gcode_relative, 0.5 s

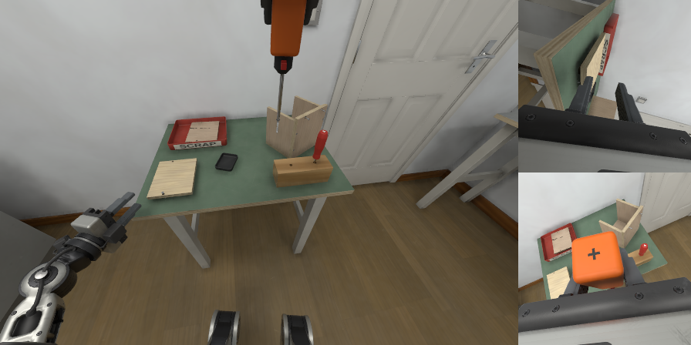R 450 -19 461, 76 -2 -65, -3 -100 0, 42. L 386 379 64, 98 -13 -14, 14 -2 99, 36. Base. Head 3 46. Camera 121 4 476, 70 3 -72, 5 -100 0

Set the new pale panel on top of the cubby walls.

T1 G91 G1 X0.0 Y0.0 Z0.0 A0.0 B0.0 C0.0 S31.8
T2 G91 G1 X6.3 Y-0.4 Z-8.2 A0.1 B-0.1 C0.2 S36.2
